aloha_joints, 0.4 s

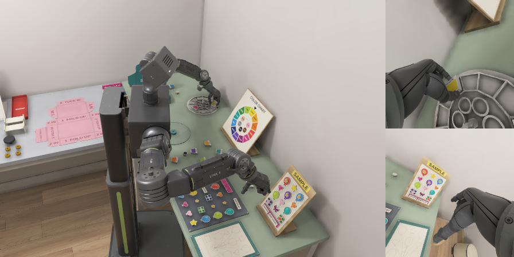R joints 16 111 -7 121 94 -56 32, 439 -379 304, 0 0 -100, 100 0 0, 60, tips 13 -11 103, 13 88 104, 5 36 62, -9 33 56, -18 33 50. L joints 91 89 -123 76 136 -33 -60, 423 566 27, -1 -1 -100, -95 31 1, 17, tips 14 -19 104, 13 -58 105, 5 -37 52, -8 -36 47, -18 -35 43. Torso joints 732. Base. Camera 98 -1173 1265, 9 77 -64, 100 -8 5
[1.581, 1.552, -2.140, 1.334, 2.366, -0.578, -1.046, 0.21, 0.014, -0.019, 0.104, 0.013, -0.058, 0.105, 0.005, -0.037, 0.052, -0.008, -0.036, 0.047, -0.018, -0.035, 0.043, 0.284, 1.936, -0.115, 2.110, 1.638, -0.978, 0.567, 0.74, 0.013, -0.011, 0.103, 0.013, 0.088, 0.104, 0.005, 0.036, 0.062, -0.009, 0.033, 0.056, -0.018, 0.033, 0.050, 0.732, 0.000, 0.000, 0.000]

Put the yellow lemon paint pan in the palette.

[1.582, 1.553, -2.139, 1.342, 2.357, -0.575, -1.036, 0.02, 0.015, -0.030, 0.101, 0.015, -0.047, 0.103, 0.005, -0.037, 0.052, -0.008, -0.036, 0.046, -0.018, -0.035, 0.043, 0.283, 1.936, -0.114, 2.110, 1.638, -0.978, 0.566, 0.74, 0.013, -0.010, 0.103, 0.013, 0.089, 0.104, 0.006, 0.036, 0.063, -0.009, 0.034, 0.056, -0.018, 0.033, 0.050, 0.732, 0.000, 0.000, 0.000]
